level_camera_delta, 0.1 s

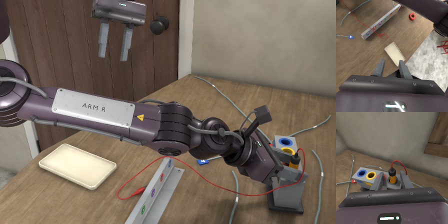R 258 477 545, 88 44 14, 16 0 -99, 45. L -122 312 736, -14 88 -46, -90 -30 -30, 40. Base. Camera 578, 0 53 84, 100 0 0

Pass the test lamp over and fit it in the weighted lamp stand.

R498498500500500500502 L500500500 B500500500
